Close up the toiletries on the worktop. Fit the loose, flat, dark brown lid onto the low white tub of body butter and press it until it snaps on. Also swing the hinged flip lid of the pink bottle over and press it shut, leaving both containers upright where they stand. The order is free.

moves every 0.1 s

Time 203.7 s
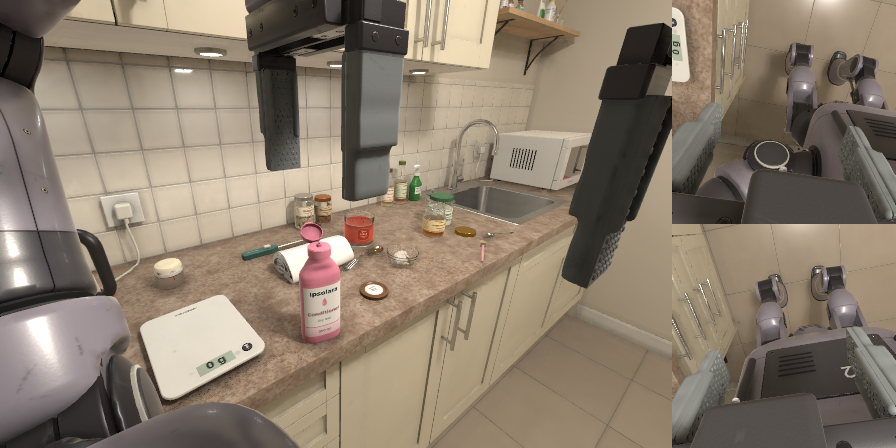C522 R537518269500600500559500419094e572493213 L497512303501600500559500419094e432487311

hold
L500502504500498500500
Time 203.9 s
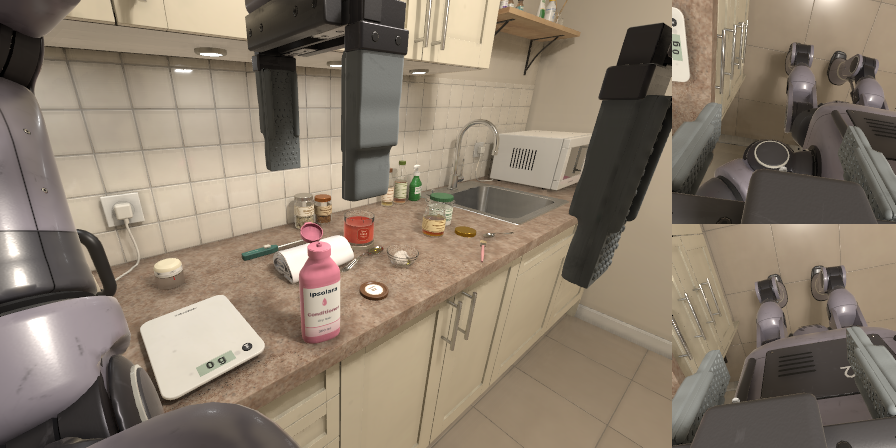C522 R537518269500600500559500419094e572493213 L497512303501600500559500419094e432487311

L500505510500494500500
L499509517500489500500
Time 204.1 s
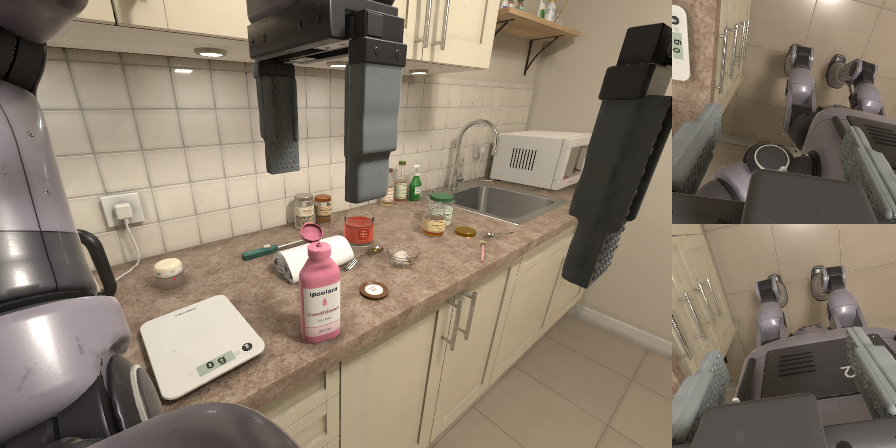C522 R537518269500600500559500419094e572493213 L497513305501600500562500422094e432488311

L498512524500484500500
L498514528500482500500
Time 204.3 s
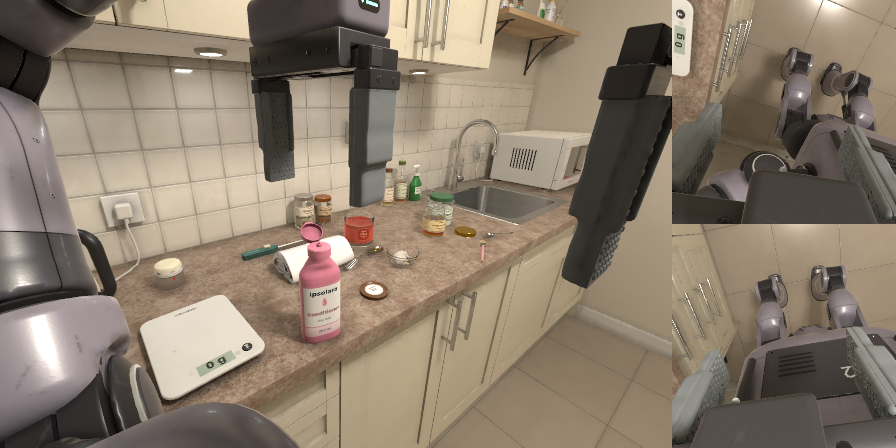C522 R537518269500600500559500419094e572493213 L496517311501600500574499432094e431490313

L498515529500482500500
L499515529501482500500
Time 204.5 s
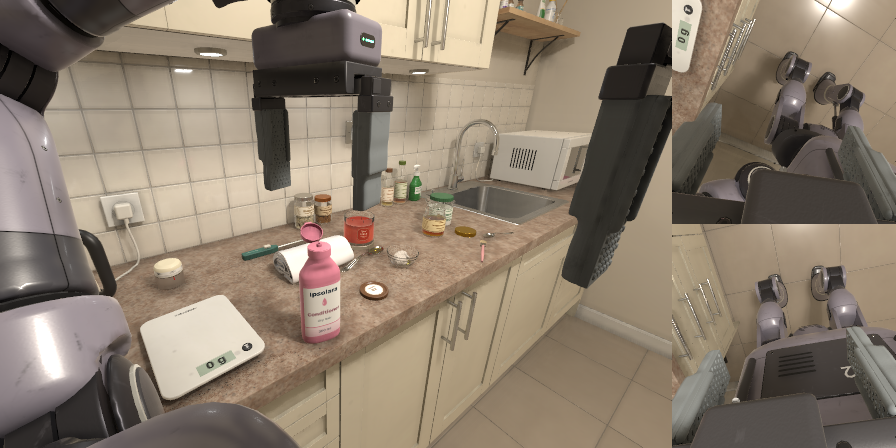C522 R537518269500600500559500419094e572493213 L496519316501600499580499440094e430492315

L499515529501482500500
L498514528501482500500
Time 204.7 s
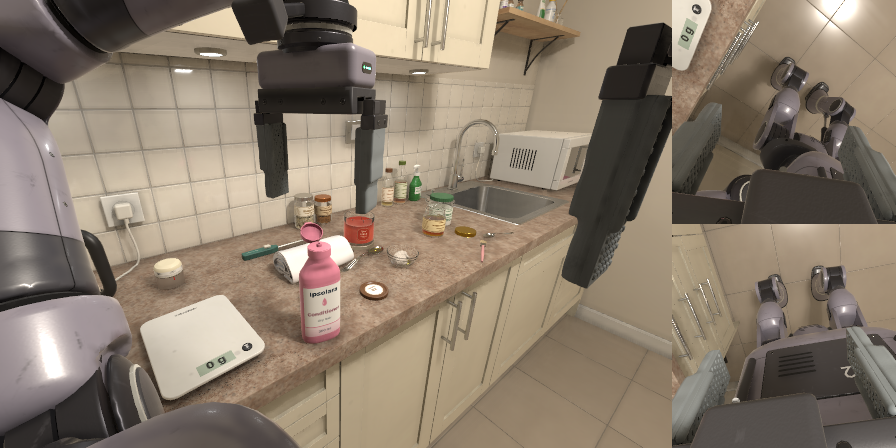C522 R537518269500600500559500419094e572493213 L496523324500600500589500455094e429493316

L498514528500482500500
L498514528500482500500
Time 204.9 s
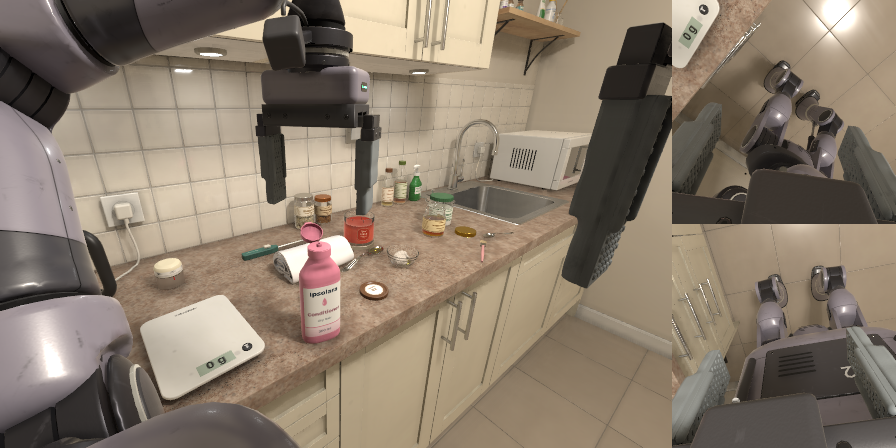C522 R537518269500600500559500419094e572493213 L495527330500600500595499468094e428495318

L499515528501482500500
L499514528501482500500
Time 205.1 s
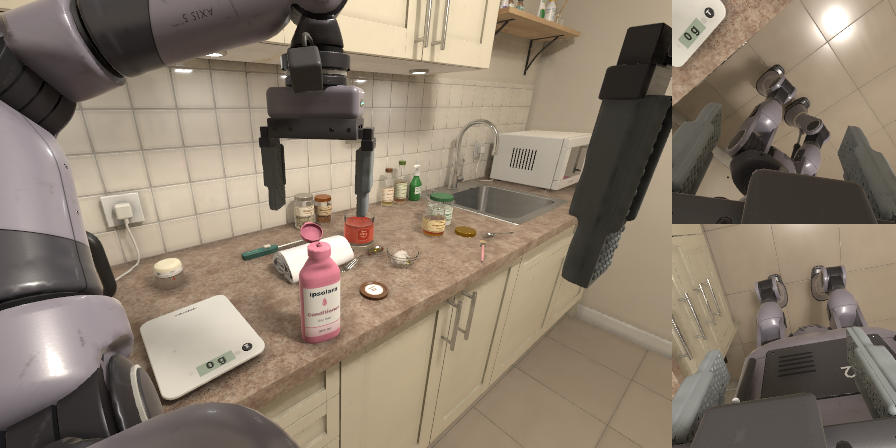C522 R537518269500600500559500419094e572493213 L495530337500600500598500482094e428496319

L498513527500482500500
L499514527500482500500e503500502
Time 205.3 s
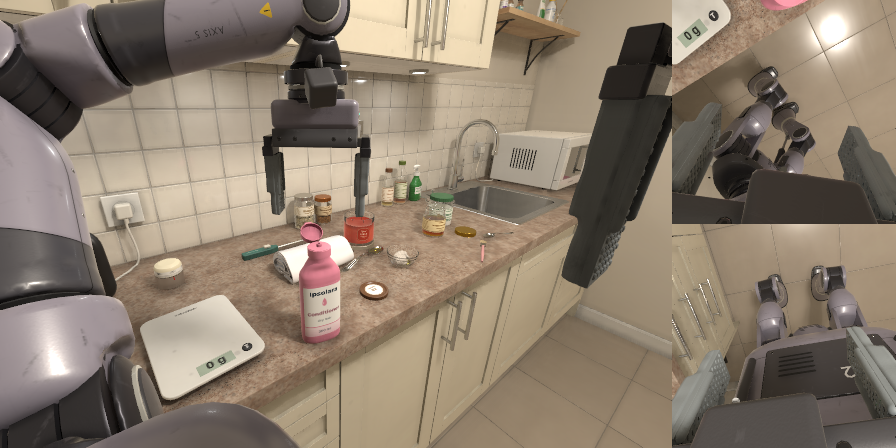C522 R537518269500600500559500419094e572493213 L495532341500600500600500492094e429497321

L499515528501482500500
L499515529501482500500
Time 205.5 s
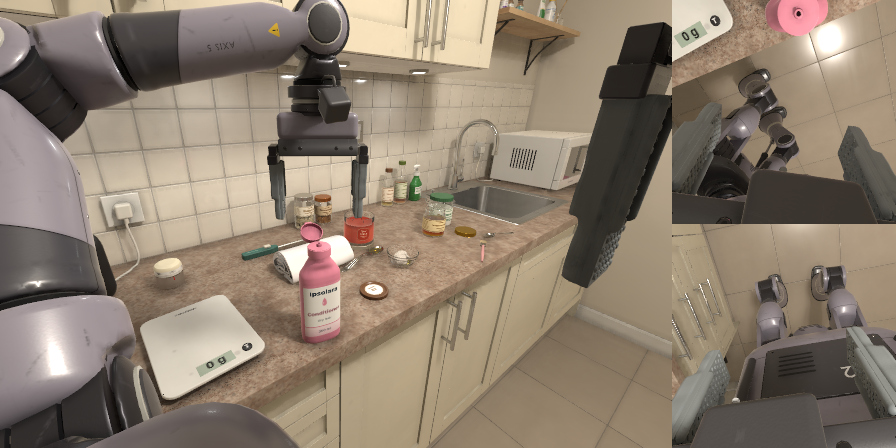C522 R537518269500600500559500419094e572493213 L494535347500600500600500506094e430496321

L498515530501482500500
L498515530500482500500
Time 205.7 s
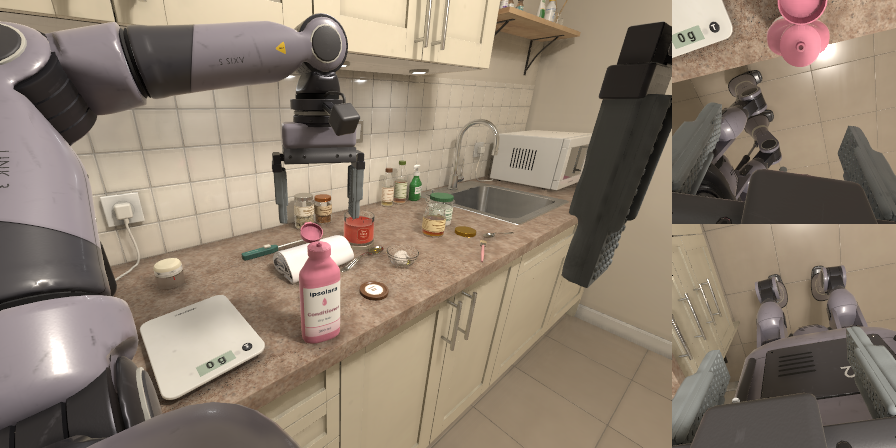C522 R537518269500600500559500419094e572493213 L494540356500600500597500524094e431497322

L499515529500482500500
L499513525501484500500
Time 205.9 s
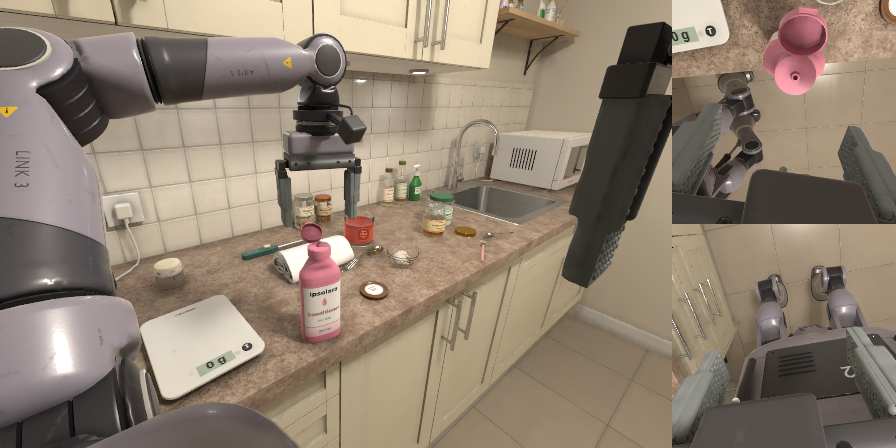C522 R537518269500600500559500419094e572493213 L494543362500600500593500537094e433498324

L499509519501488500500
L499505510500493500500
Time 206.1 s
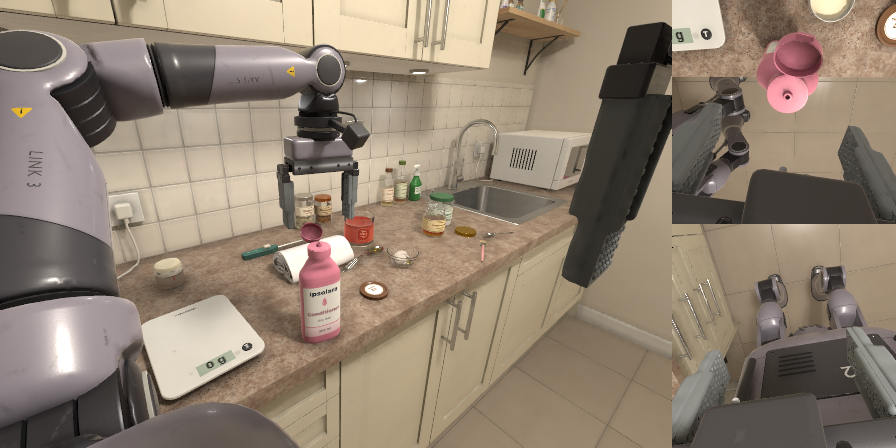C522 R537518269500600500559500419094e572493213 L493545365500600500590500544094e434498325

L500502504
hold
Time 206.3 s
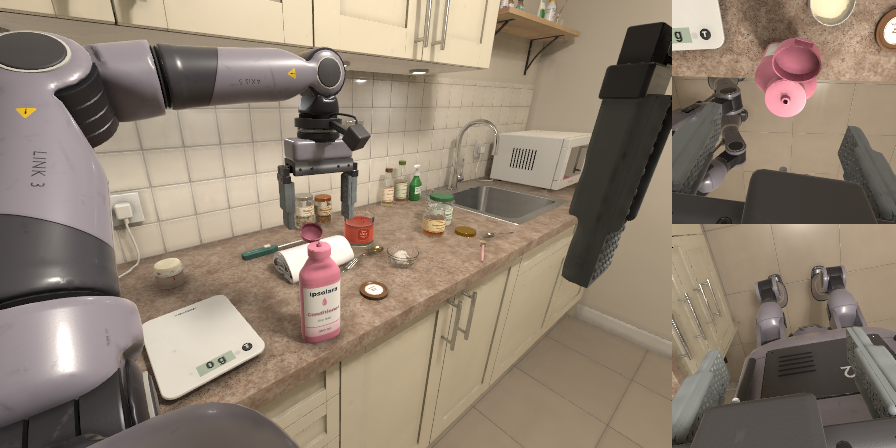C522 R537518269500600500559500419094e572493213 L493545366500600500589500545094e435498326

hold
L499500501500500500460
L496500507500501500460
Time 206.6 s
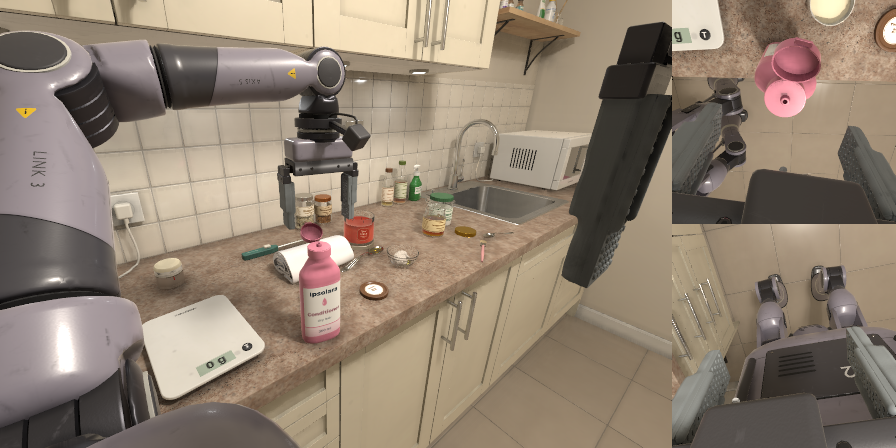C522 R537518269500600500559500419094e572493213 L493545366500600500589500545094e435498326

L493501516500501500460
L489502526500501500500
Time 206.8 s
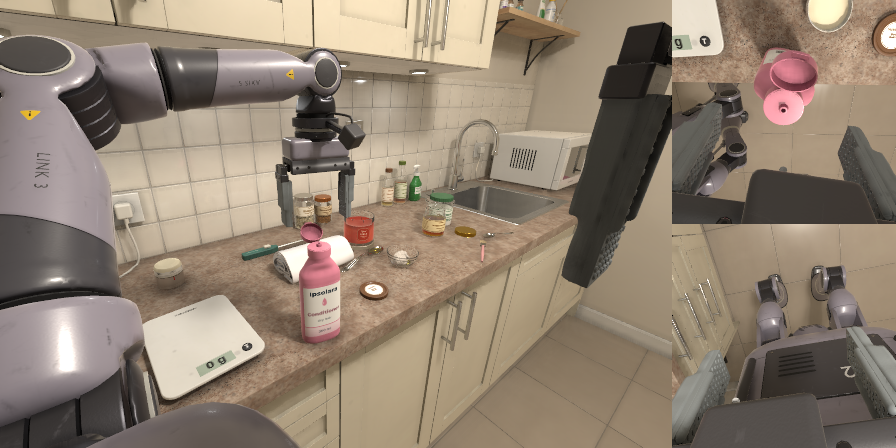C522 R537518269500600500559500419094e572493214 L492545368500600500590500544094e435499327

L486502533501502500500
L485503536501502500460
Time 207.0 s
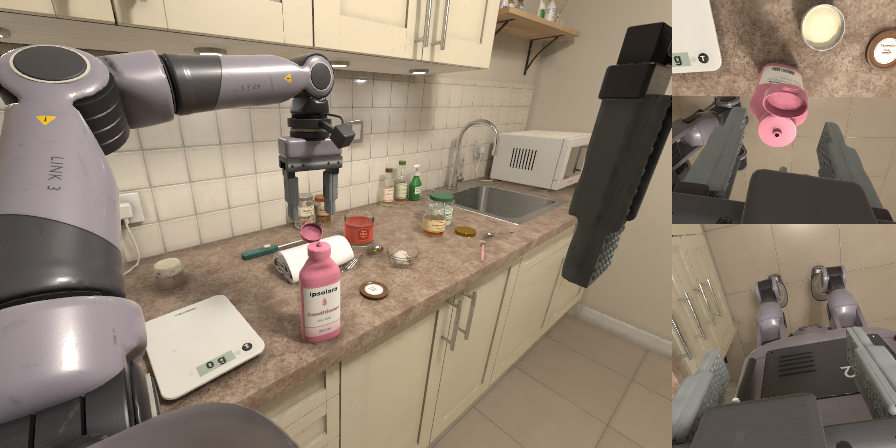C522 R536518269500600500559500419094e572493213 L490545375500600500590500544058e436501329

L485506534500502501460
L489518524500502501467
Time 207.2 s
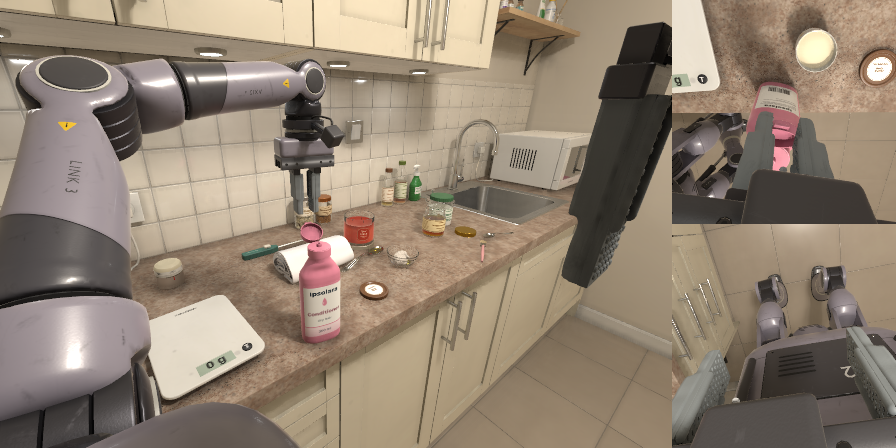C522 R536518269500600500559500420094e572493213 L485547384500600499591500542014e438502331

L494530514
L497537505
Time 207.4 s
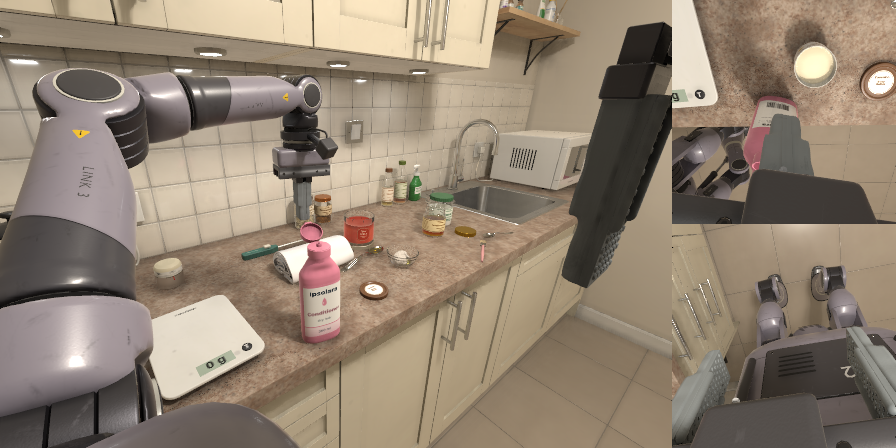C522 R537518269500600500559500419094e572493213 L484551387500600499591501541000e438505333

L500537500
L501531498
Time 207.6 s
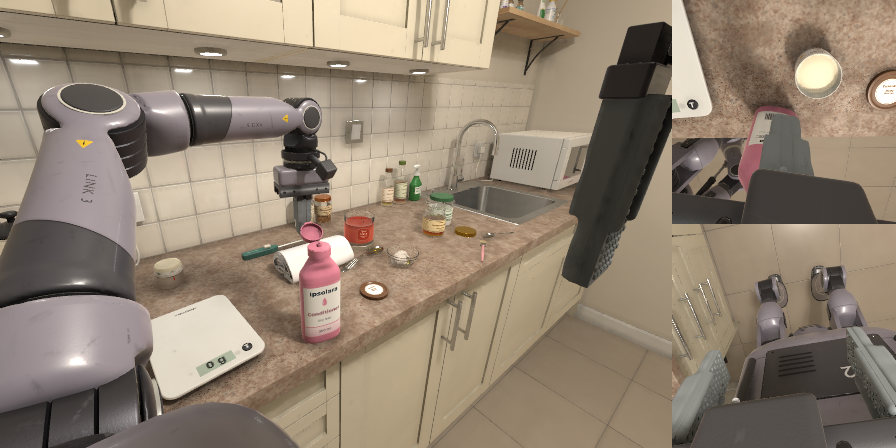C522 R537518269500600500559500419094e572493213 L484562388500600500591501541000e436508334

L501521498
L502507496
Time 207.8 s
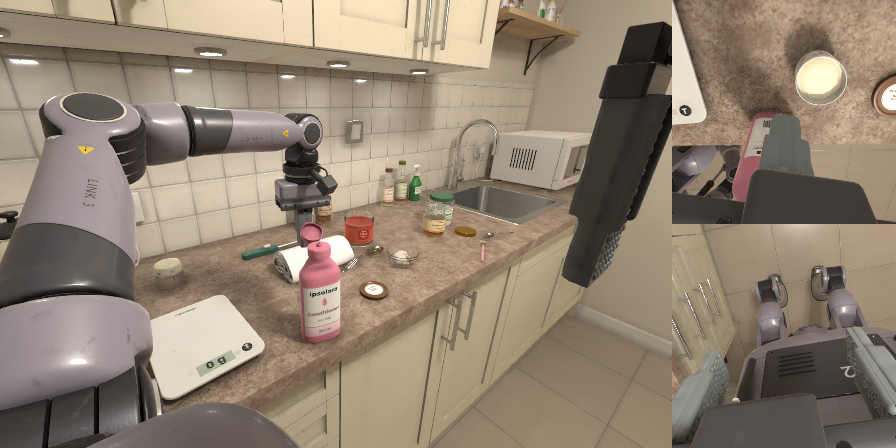C522 R537518269500600500559500419094e572493213 L484566387499600500591501541000e435510335

L503495493
L503486492
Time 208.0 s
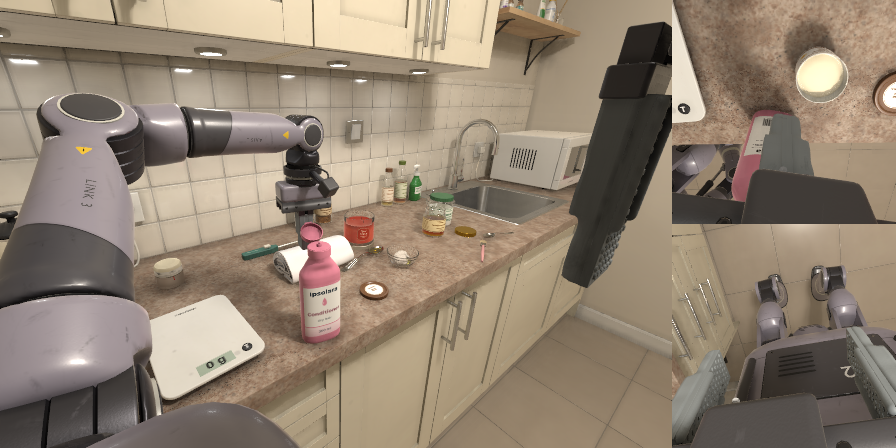C522 R537518269500600500559500419094e572493213 L484567386499600500591501541000e435509334

L504483491
L504482491
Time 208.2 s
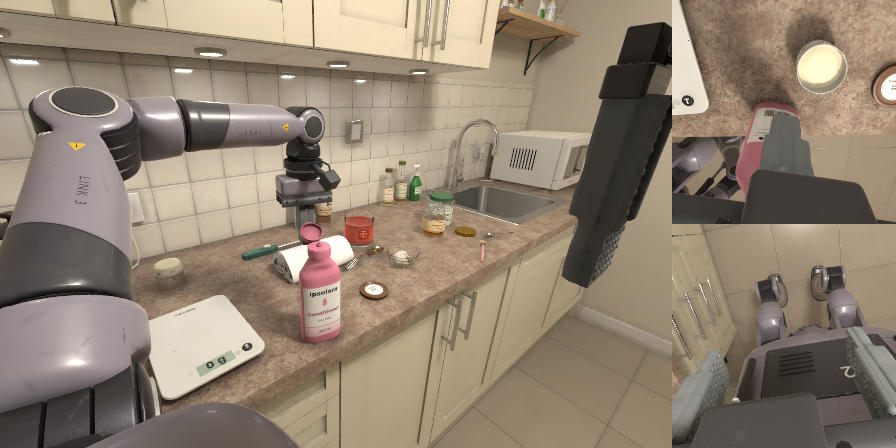C522 R537518269500600500559500419094e572493213 L485563385500600500591500541000e434508333

L504482492
L504482491
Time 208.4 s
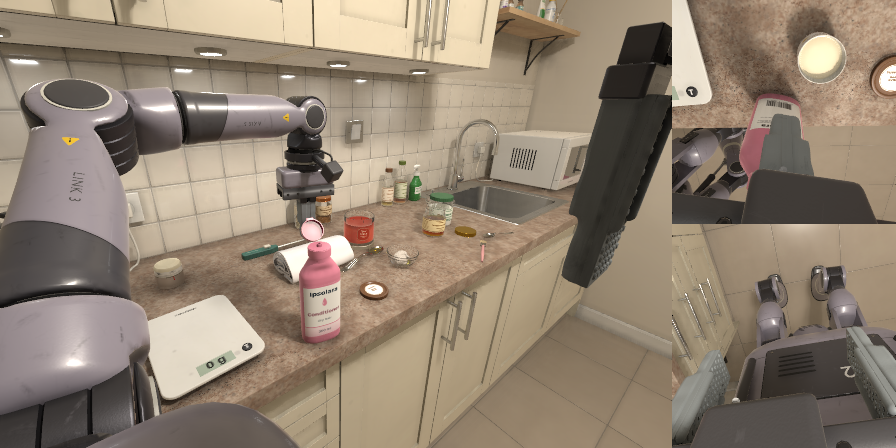C522 R537518269500600500559500419094e572493213 L486558382500600500591500541000e435506332

L504483490
L505484490
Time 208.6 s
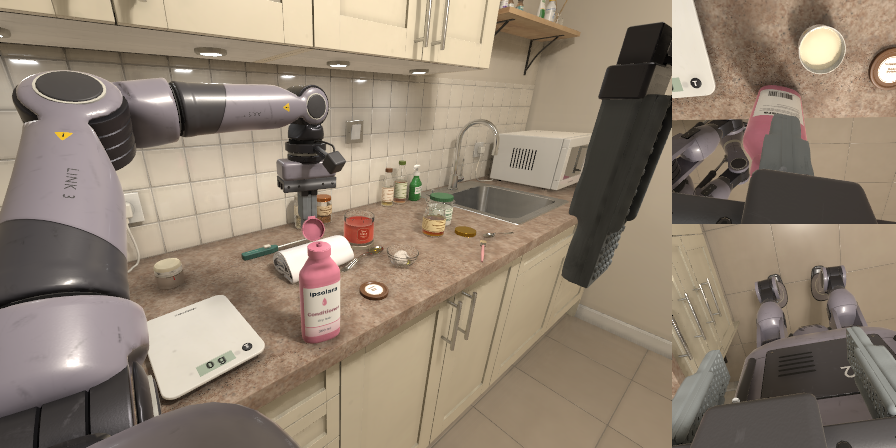C522 R537518269500600500559500419094e572493213 L487554380500600500591500541000e435504331

L505485490
L506489488
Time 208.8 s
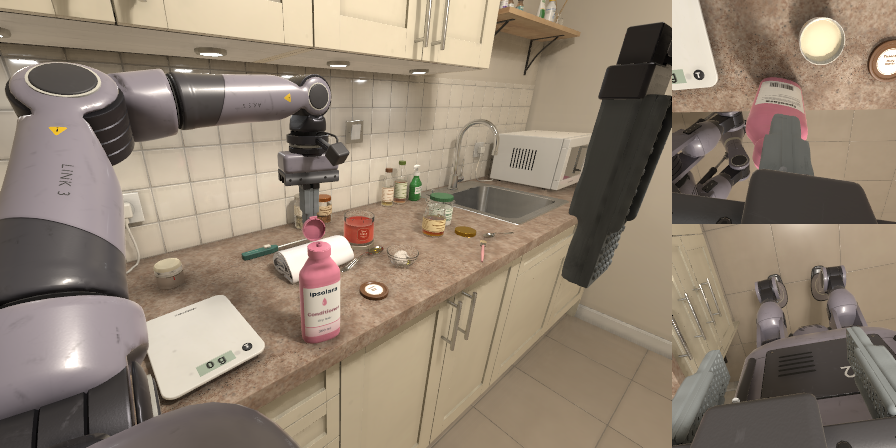C522 R537518269500600500559500419094e572493213 L488551378500600500591500541000e435503330

L506493486
L506499486
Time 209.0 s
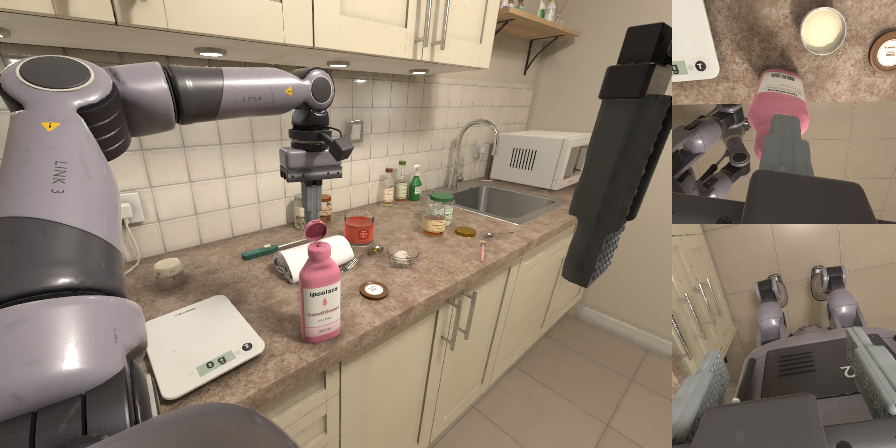C522 R537518269500600500559500419094e572493213 L490549375499600500591500541000e435502329

L506503486
L506507486
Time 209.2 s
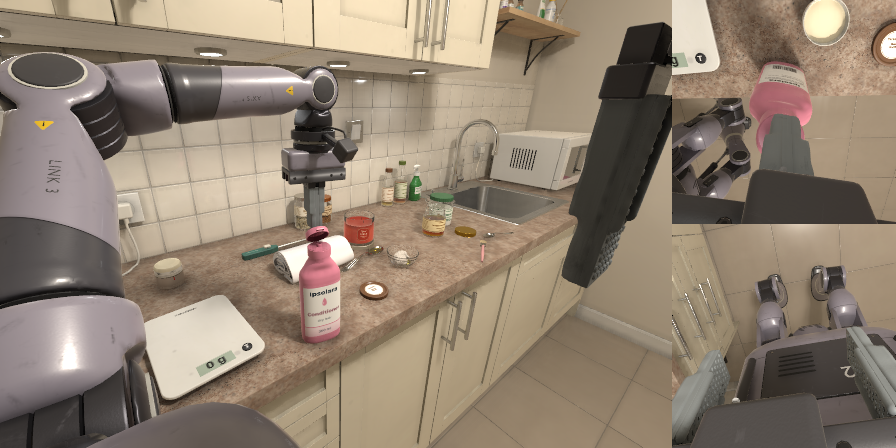C522 R537518269500600500559500419094e572493213 L491550372499600500591500541000e434501329

L506509487
L504510491
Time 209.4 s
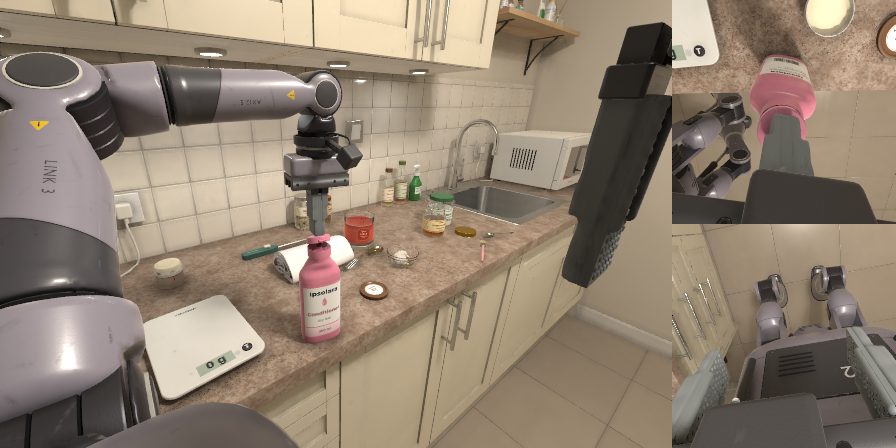C522 R537518269500600500559500419094e572493213 L492552369499600500591500541000e434502328

L502510496
L500510499e498501500
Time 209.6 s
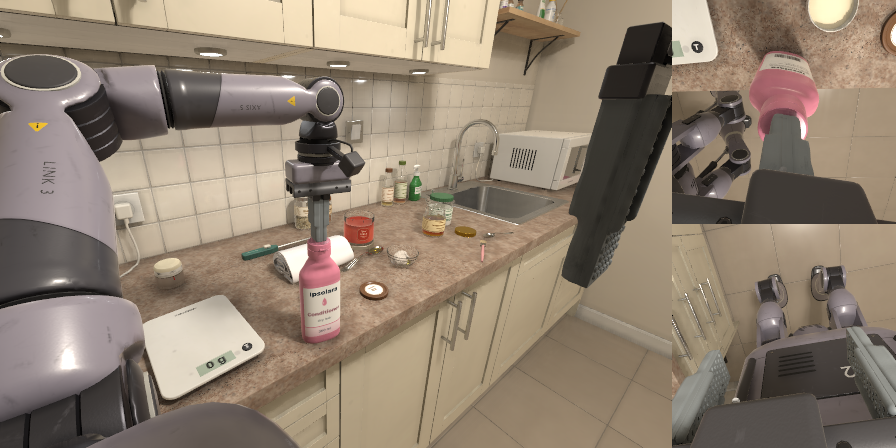C522 R537518269500600500559500419094e572493213 L493554368499600500591500541000e433502328

L500509500e499501500
L499510500e499502501
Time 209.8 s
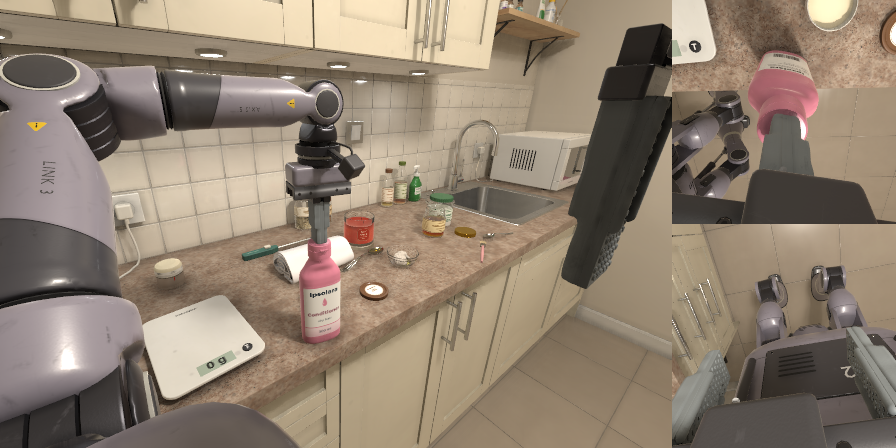C522 R536518269500600500559500420094e572493214 L493554368500600501591500541000e433502329

L499510501
hold
hold
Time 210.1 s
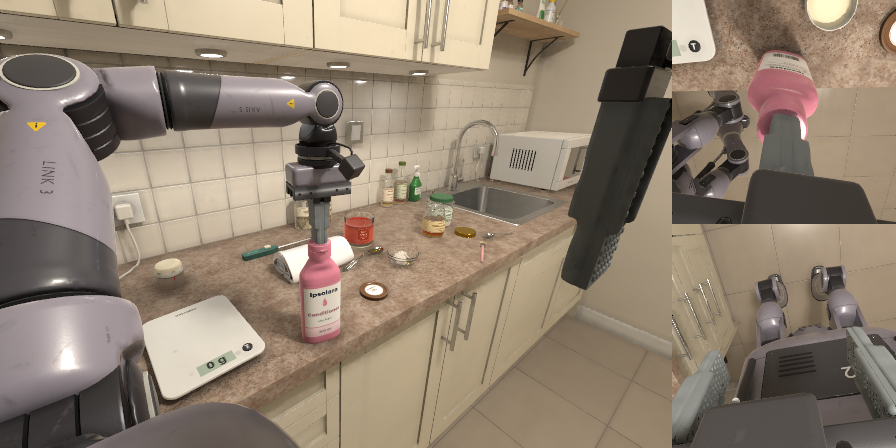C522 R537519269500600500559500419094e573493214 L493554368500600501591499541000e433502329

L499500501
L500491502499500501540
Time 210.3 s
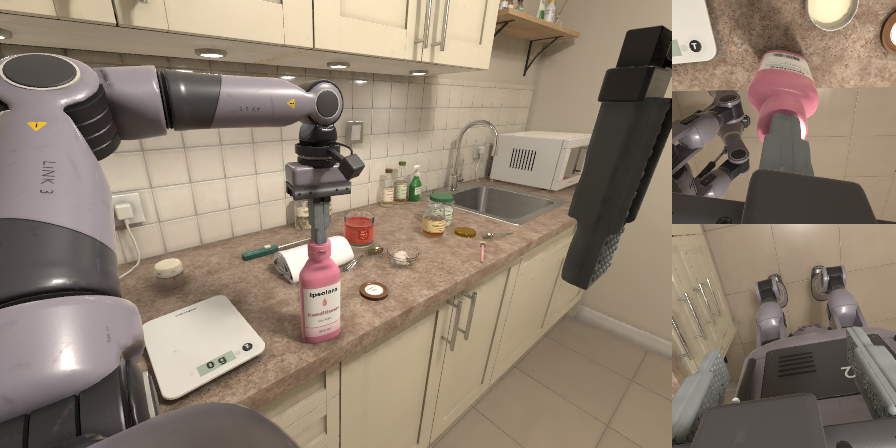C522 R537519269500600500559500419094e572493214 L493554368500600500591500541000e433502328

L506487508500500500540
L514488514501500500540
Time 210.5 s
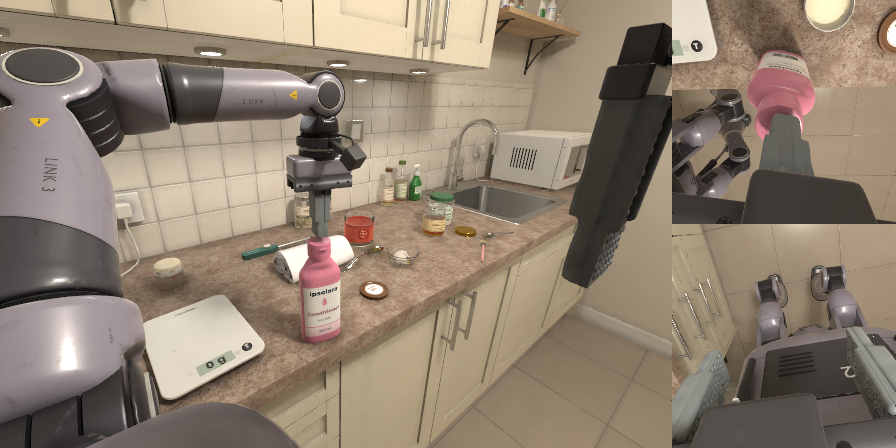C522 R537518269500600500559500419094e572493213 L494551369500600500591500541000e435500328

L522494525502502500540
L529501534502503501540
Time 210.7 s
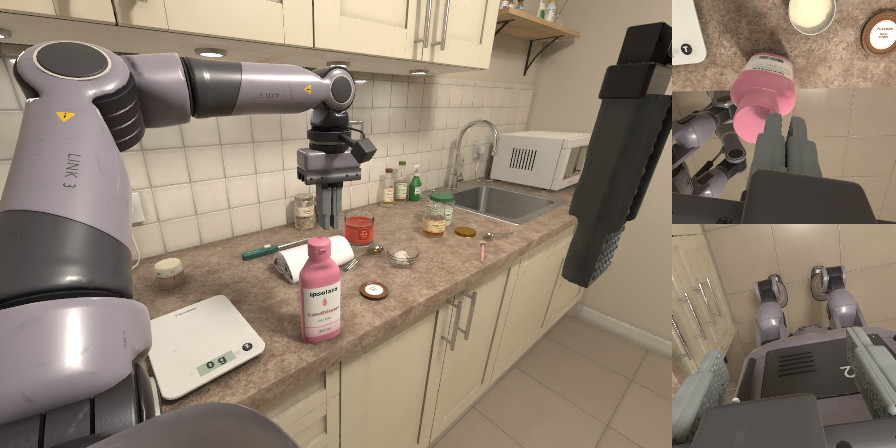C522 R536518269500600500559500420094e572493214 L498549374500600501592500540022e442499330

L531509536503504501540
L531516534504505501540
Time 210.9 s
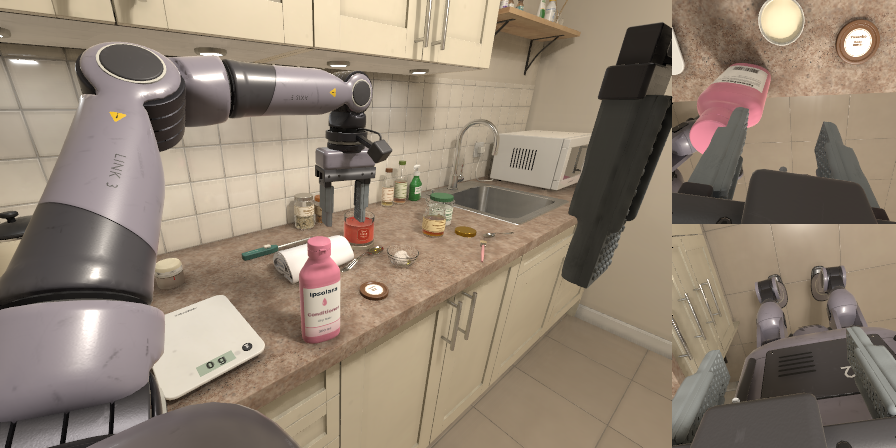C522 R536518269500600500559500419094e572493213 L503550380498600502592501539055e452499333

L528525529504505500532
L525533524504506500500e526519514
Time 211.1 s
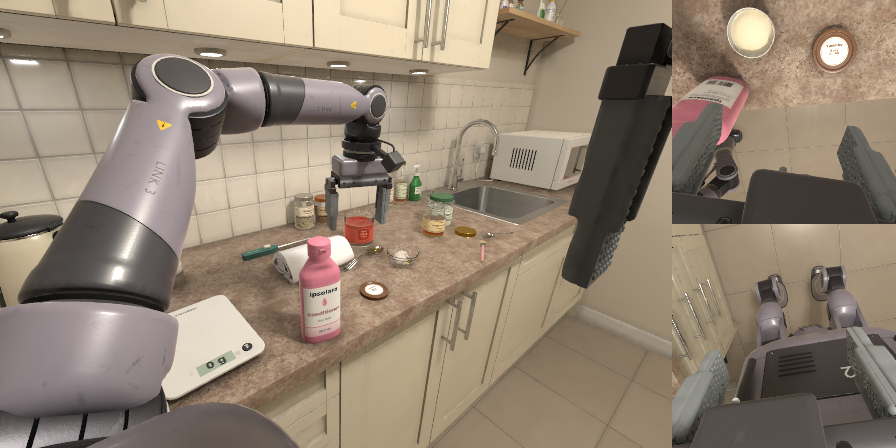C522 R536518269500600500559500419094e572493213 L511556389498600505594500534094e461502336

L522539518504506501500e520521513
L519543513504505501500
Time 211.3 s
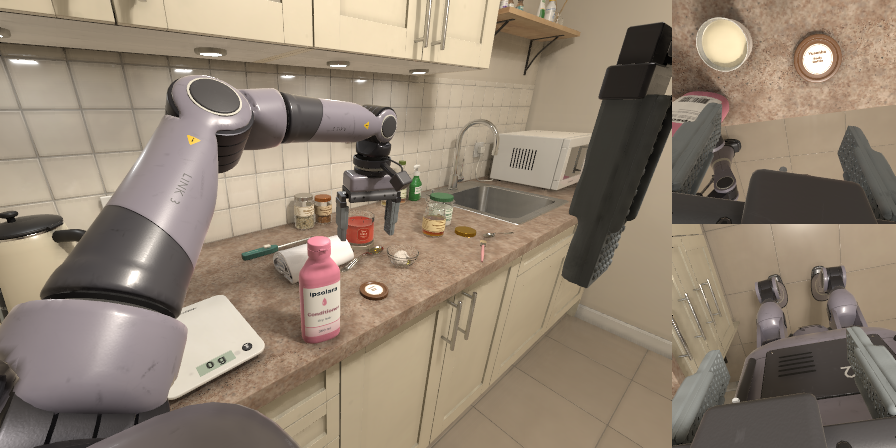C522 R537518269500600500559500419094e572493213 L516565393497600508595500530094e466507339

L516545512504504500500
L513545512504505500500
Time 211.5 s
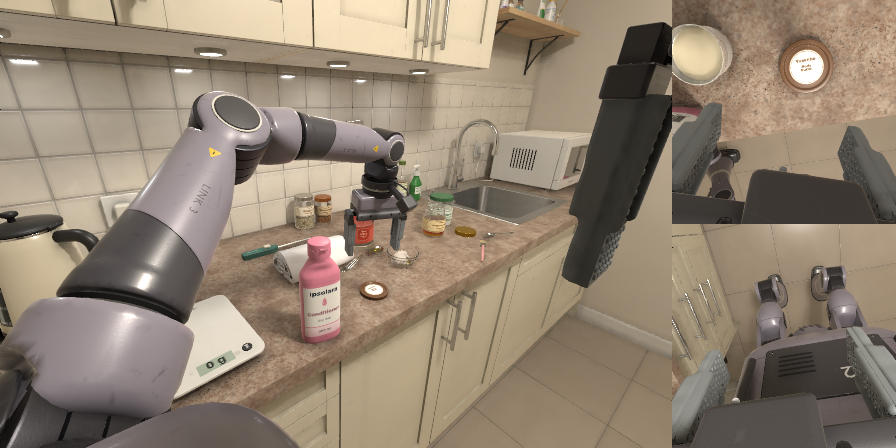C522 R537518269500600500559500419094e572493213 L520574395497599511596500527094e469511341

L510546512504505501500
L507545512504504501500
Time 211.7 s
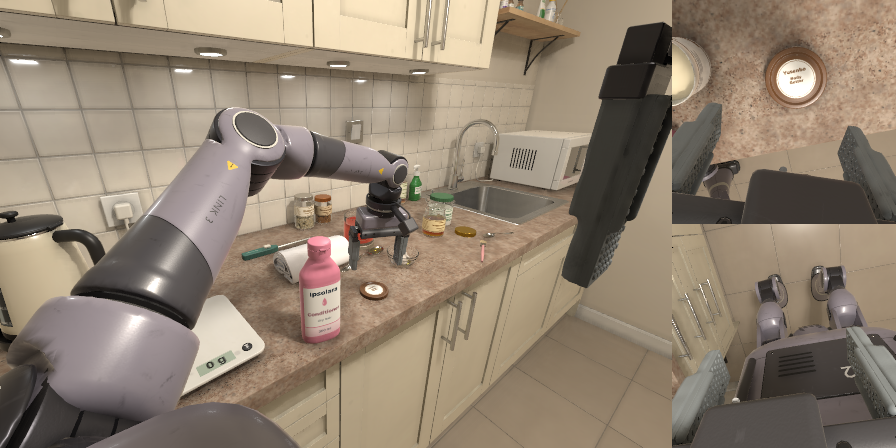C522 R537518269500600500559500419094e572493213 L522582397497599513597500524094e473515343

L504536510503503500500
L501525508502503500500
